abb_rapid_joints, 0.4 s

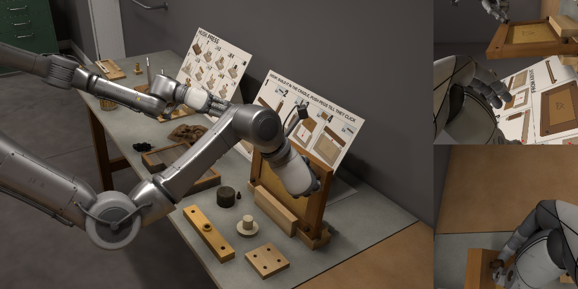R joints 38 31 0 80 15 -86 126, 794 -483 218, 74 33 -59, -9 -82 -57, 2, tips 16 37 134, 18 62 136, 7 48 68, -11 47 60. L joints 54 24 -64 64 11 7 -6, 831 -45 174, 83 -30 -46, 12 92 -37, 54, tips 13 -16 134, 25 -85 135, 6 -86 135, -11 -87 131. Torso joints 831. Base. Camera 212 -1024 791, 43 73 -53, 86 -51 0
T_ROB_R: MoveAbsJ [37.5,31.2,0.0,80.5,15.1,-85.9,126.2], vmax, fine, tool0;
T_ROB_R: g_MoveTo 2.2;
T_ROB_R: Set_thumb [16.3,36.6,133.8];
T_ROB_R: Set_index [18.3,61.6,135.8];
T_ROB_R: Set_middle [7.3,48.4,67.8];
T_ROB_R: Set_ring [-10.8,46.8,60.4];
T_ROB_L: MoveAbsJ [53.5,23.9,-64.3,63.9,10.7,7.4,-5.8], vmax, fine, tool0;
T_ROB_L: g_MoveTo 53.6;
T_ROB_L: Set_thumb [12.9,-16.0,133.9];
T_ROB_L: Set_index [25.0,-85.5,135.4];
T_ROB_L: Set_middle [6.1,-86.3,135.5];
T_ROB_L: Set_ring [-10.9,-86.8,131.4];
Set_torso [831.0];
Set_base [0.0,0.0,0.0];

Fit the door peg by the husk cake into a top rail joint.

T_ROB_R: MoveAbsJ [38.1,31.1,-0.3,79.6,15.0,-85.6,126.2], vmax, fine, tool0;
T_ROB_R: g_MoveTo 0.6;
T_ROB_R: Set_thumb [18.3,54.5,127.8];
T_ROB_R: Set_index [20.6,43.5,128.6];
T_ROB_R: Set_middle [7.3,47.9,68.2];
T_ROB_R: Set_ring [-10.8,46.9,60.4];
T_ROB_L: MoveAbsJ [53.5,23.9,-64.4,63.8,10.7,7.5,-5.8], vmax, fine, tool0;
T_ROB_L: g_MoveTo 53.7;
T_ROB_L: Set_thumb [13.2,-16.0,134.0];
T_ROB_L: Set_index [25.0,-85.2,135.4];
T_ROB_L: Set_middle [6.1,-86.1,135.5];
T_ROB_L: Set_ring [-10.9,-86.6,131.3];
Set_base [0.1,0.0,0.0];
